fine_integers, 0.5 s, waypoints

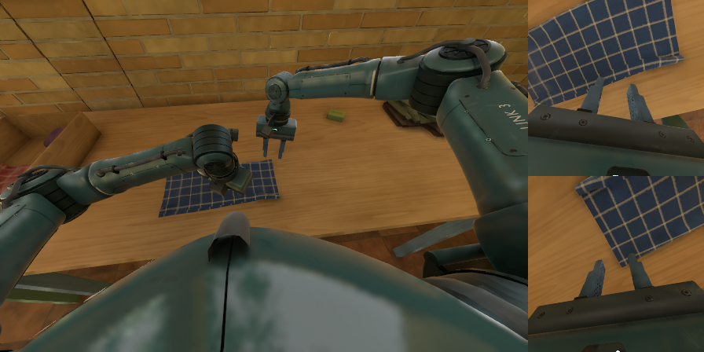R 514 -98 78, -8 7 -99, 27 96 5, 38. L 386 38 90, 27 -2 -96, -51 -85 -12, 38. Base. Head -8 52. Camera 104 -10 493, 61 -9 -79, -14 -99 0
51358,-9779,7781,-4076,-30211,-891,3829,38647,3796,8964,-29447,8429,-4129,3833,0,0,0,-1399,9084

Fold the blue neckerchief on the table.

54098,-9783,5375,-31,-29870,97,3829,41273,-9107,5428,-31318,214,-2421,3833,5,-16,0,-1394,9083
